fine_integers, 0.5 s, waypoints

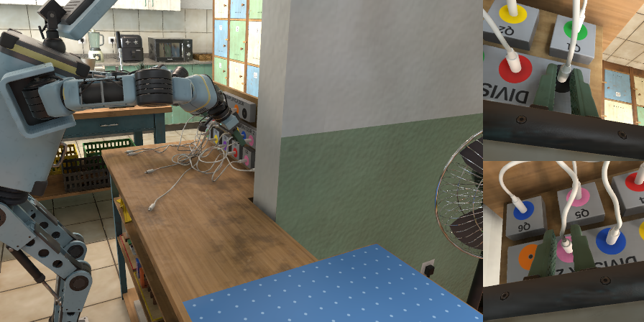R 679 -270 148, 58 0 -82, 0 100 1, 19. L 701 150 155, 56 -1 -83, -1 100 -1, 18. Base. Camera 62 -1471 568, 43 83 -35, 89 -45 3
67855,-26951,14791,100,25260,99,1926,70073,15012,15533,-137,25425,-162,1808,0,0,0

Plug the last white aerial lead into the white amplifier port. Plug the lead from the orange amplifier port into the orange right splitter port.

65682,-27342,16815,120,25247,82,2756,68575,14995,16779,97,25458,-222,2813,-26,-3,-1
